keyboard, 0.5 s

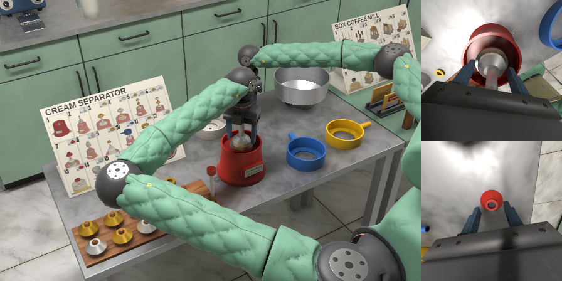R 117 995 1555, 0 100 0, -52 0 86, 50. L 70 903 1212, 0 100 0, 92 0 -39, 70. Base. Camera 1046, -2 60 80, 100 3 0

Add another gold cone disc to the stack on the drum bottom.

L> a2 r27 s1
